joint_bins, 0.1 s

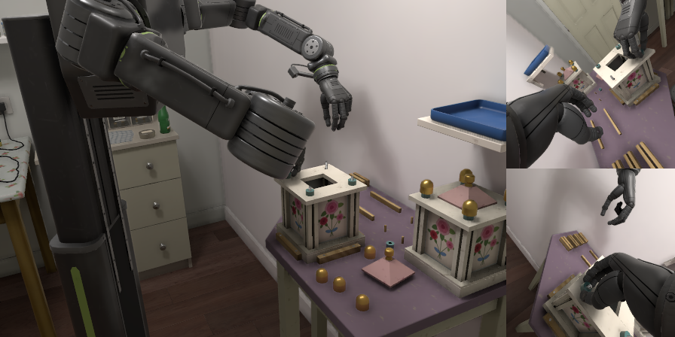R joints 63 25 -102 126 20 -70 72, 346 53 164, 1 4 -100, 75 66 3, 14, tips 13 27 104, 21 54 105, 5 54 105, -8 36 47, -19 35 43. L joints 95 67 -116 108 108 -36 -38, 468 231 221, 0 0 -100, -42 91 0, 25, tips 12 -20 104, 20 -58 105, 5 -58 105, -8 -33 55, -18 -33 50. Torso joints 849. Base. Camera 352 -877 555, -8 92 -37, 100 6 -6

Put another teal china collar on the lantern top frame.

128 128 128 128 128 128 128 72 128 127 128 128 128 128 128 128 128 128 128 128 128 128 128 128 128 128 128 128 128 128 80 128 128 128 128 128 128 128 128 128 128 128 128 128 128 128 128 128 128 128
